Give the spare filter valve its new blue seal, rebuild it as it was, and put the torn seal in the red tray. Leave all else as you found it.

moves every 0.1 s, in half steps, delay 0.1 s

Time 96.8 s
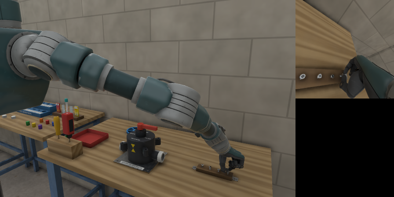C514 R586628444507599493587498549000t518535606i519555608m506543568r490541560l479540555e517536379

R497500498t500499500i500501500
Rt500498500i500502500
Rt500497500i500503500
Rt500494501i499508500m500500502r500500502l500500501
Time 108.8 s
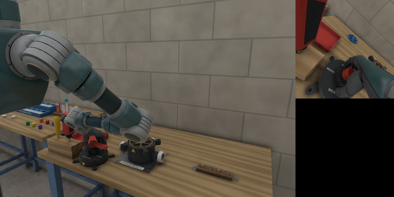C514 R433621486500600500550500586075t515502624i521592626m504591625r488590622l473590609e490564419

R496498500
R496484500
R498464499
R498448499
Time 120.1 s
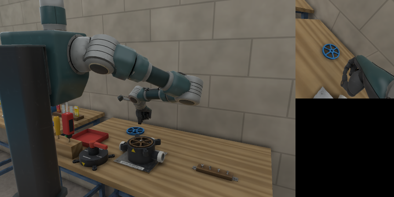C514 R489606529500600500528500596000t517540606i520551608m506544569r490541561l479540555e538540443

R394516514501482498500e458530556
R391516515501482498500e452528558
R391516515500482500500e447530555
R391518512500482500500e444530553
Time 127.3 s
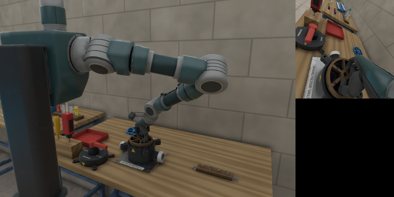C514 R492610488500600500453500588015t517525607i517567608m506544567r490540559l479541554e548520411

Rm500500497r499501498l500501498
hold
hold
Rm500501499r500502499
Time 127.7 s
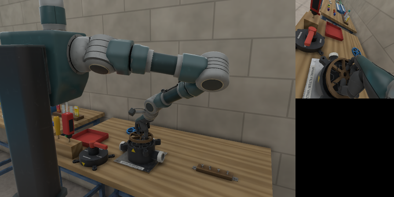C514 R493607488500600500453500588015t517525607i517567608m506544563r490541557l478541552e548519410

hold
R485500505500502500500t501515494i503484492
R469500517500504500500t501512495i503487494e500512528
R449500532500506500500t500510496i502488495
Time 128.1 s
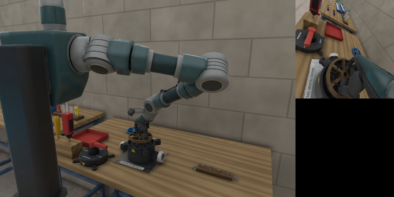C514 R491607489500600500454500589016t517525607i517567608m506545562r490543556l478542551e548519411

R430502545501508498500t500508496i501490495
R417504551501508498500t500507497i501491496
R413504553500510500500
R414504556500510500500t500506498i501492497
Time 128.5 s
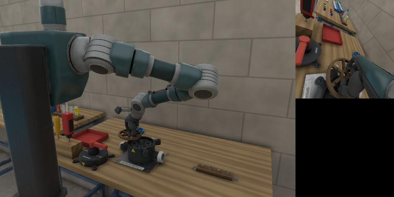C514 R476608499500600500459500591016t517525607i517567608m506545562r490543556l478542551e546529425

R414502556501510498500e458554587
R412502555501510498500t500505498e451550587
R411504557500508500500e443548585
R412504555500508500500i501493497e437546579
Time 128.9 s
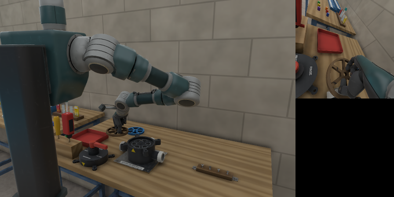C514 R458609511500600500466500594016t517525607i517567608m506545562r490543556l478542551e537541444

R412504555502510501500e432542576
R412502555503510499500e427536573
R414502556501510498500e420532569
R411502557500510500500e416526564
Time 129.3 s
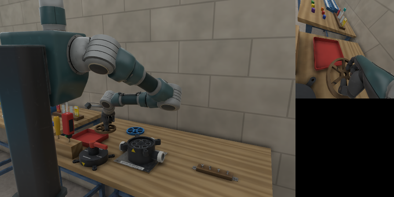C514 R439610524500600500473500596016t517525607i517567608m506545562r490543556l478542551e522550461

R412504555500510500500e414522559
R414504556503508499500e413518553
R415506554503508499500e410514547
R431518543502508501500e422514533
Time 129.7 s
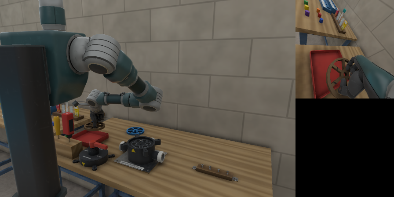C514 R421611537500600500479500598016t517525607i517567608m506545562r490543556l478542551e503555474

R457540526500506500500e445518511
R480552511500504500500e466520499
R492546502e481516493
R498530499
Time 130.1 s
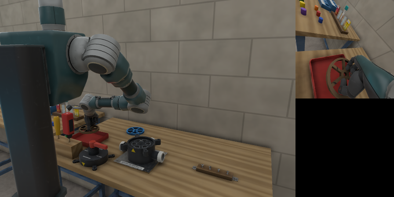C514 R413620542500600499483501599016t517525607i517567608m506545562r490543556l478542551e490559478

R501512498
hold
R499500497
hold
R495506497
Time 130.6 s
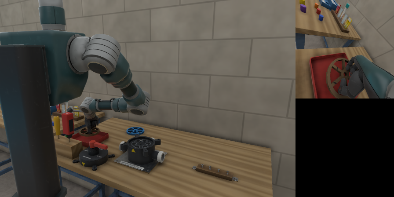C514 R413622542500600500483500599016t517525607i517567608m506545562r490543556l478542551e489560477

R491520495
R490532494
R492538493
R497536498
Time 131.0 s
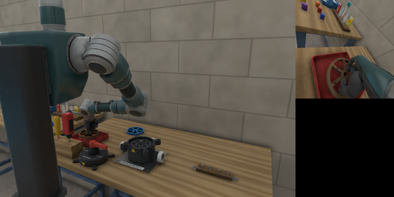C514 R412626541500600500483500599016t517525607i517567608m506545562r490543556l478542551e487562476

R498532499
R498520499t500502499i501496499
R499508497t499500500i500499500
Rt500499500i500501500
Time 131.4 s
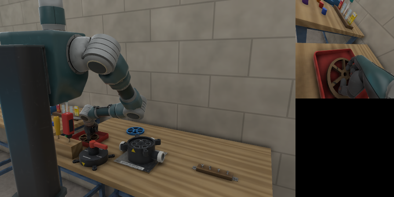C514 R412633541500600500483500599016t517525607i517567608m506545562r490543556l478542551e485565475

Rt500498500i500501500
R498500499t500497499i500502499
Rt500497500i500502500
Rt499492500i499508499m500499504r500498504l500498502
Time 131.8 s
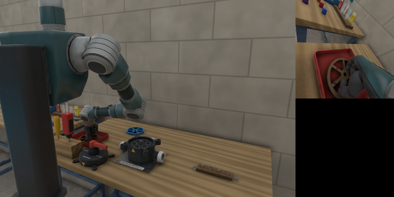C514 R412633541500600500483500599019t517523607i517569608m506545562r490543556l478542551e485565475

Rm500499506r500499504l501498503
Rt499496500m500500507r500498507l501498506
Rt500499500m500500506
R498488499m500500505r500500503l500499503
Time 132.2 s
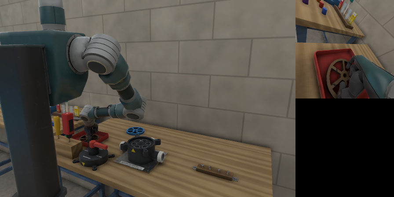C514 R411633541500600500483500599029t516516607i516577608m506544568r490541561l479539555e485565475

R498466499m500500504r500500502l500500502e510486511
R515456506500502500500r500500502e525478512
R545462517501504498500e540476507
R573474529501506498500r500500501l500500501e551476500
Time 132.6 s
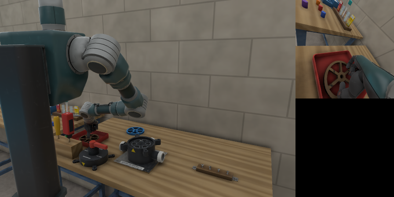C514 R412628542500600500484500599030t516516607i516577607m506544574r490541565l478539559e488562476

R590482537500508500500e556476496
R598488539500508500500e556476491
R598490539500508500500e552474491
R598490539500508500500
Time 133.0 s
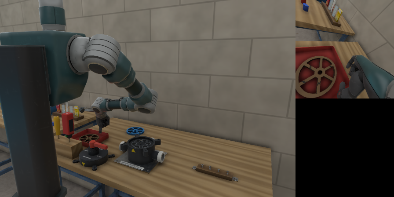C514 R431623549500600500489500599030t516516607i516577607m506544574r490541566l478539560e499557475

R598490539500508500500
R598490539500508500500
R597488541500508500500
R595488540500508500500e531472499
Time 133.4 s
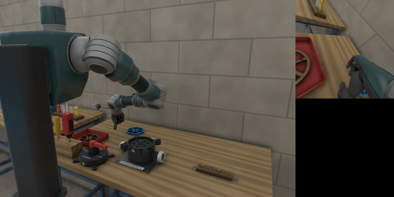C514 R453621557500600500495500600030t516516607i516577607m506544574r490541566l478539560e509552473

R593490539501508498500e525472501
R588492536501506498500e521476500
R577492531500506500500e513480501
R555502521
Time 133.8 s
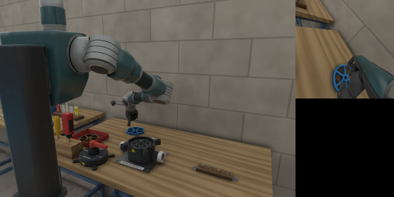C514 R473619566500600500500500600030t516516607i516577607m506544574r490541566l478539560e514547472

R526518511501502498500
R505526503501502498500
R498514499
hold
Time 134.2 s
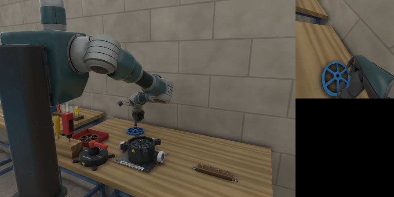C514 R481622569500600500503500600030t516516607i516577607m506544574r490541566l478539560e514546473

hold
hold
R494518499
R492536502
